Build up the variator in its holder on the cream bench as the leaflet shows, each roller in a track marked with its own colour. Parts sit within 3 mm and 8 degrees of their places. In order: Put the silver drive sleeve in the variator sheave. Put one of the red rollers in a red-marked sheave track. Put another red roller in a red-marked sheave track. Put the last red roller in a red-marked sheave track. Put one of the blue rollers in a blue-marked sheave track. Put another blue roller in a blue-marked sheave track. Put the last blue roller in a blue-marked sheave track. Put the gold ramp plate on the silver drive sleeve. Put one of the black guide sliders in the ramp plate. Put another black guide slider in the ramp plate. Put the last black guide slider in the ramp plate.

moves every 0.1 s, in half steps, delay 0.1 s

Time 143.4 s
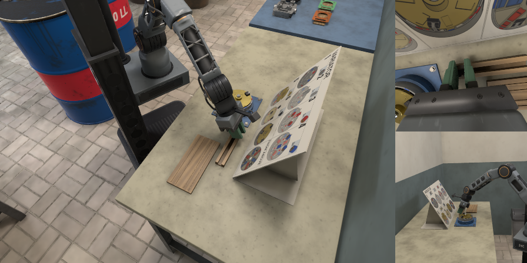C553 R529672374537590479451500413015e470585447

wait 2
R500500500504500499500
R500500500508500497500
R499502498513500491500
R499504498518500488500
R501504497523500487500
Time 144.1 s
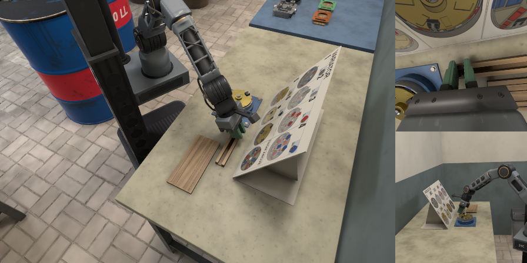C553 R529672374539590483451505413015e470586446

R502502499526500485500
R500502500528500484500
R498502501531500485500
R498504501532502486500
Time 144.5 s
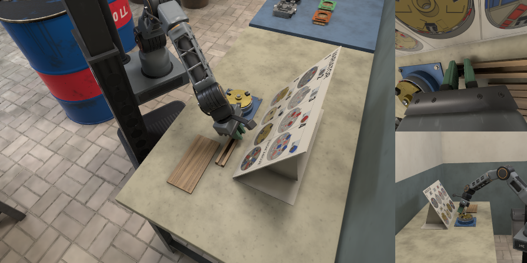C553 R529671373548588496453522415015e469589442

R499504498531502485500
R499504498532502483500
R499504498532500483500
R497504499532500483500
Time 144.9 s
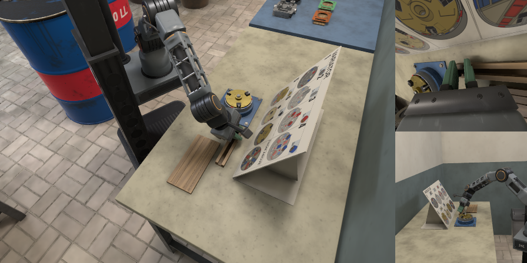C553 R529671373556582512456542421015e468594437

R499504498531500485500
R499504498531500485500
R499504498529500486500
R499504498527500487500
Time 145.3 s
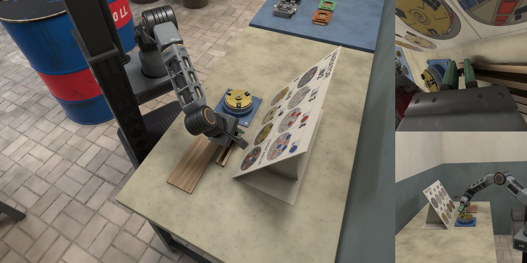C553 R528670372564572527462561431015e467600431

R499506498524500489500
R499504498516500492500
R500506500510500493500
R500506500
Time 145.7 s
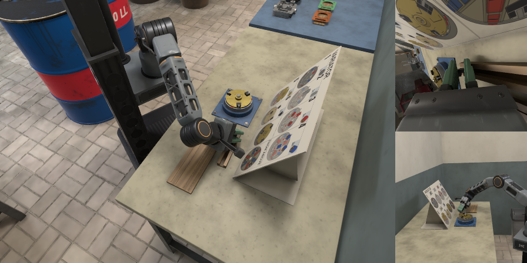C553 R528670372570560539468575442015e466607426

hold
R500506500501500502500
hold
hold
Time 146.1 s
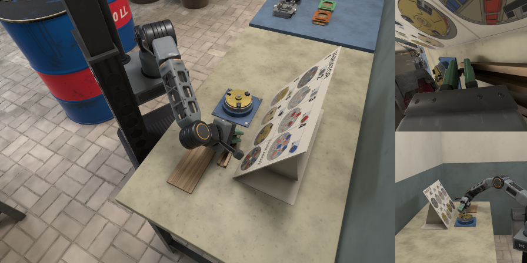C553 R528670372571558540469576443015e466607426

R500500500
R500492500
R501478502
R501464502
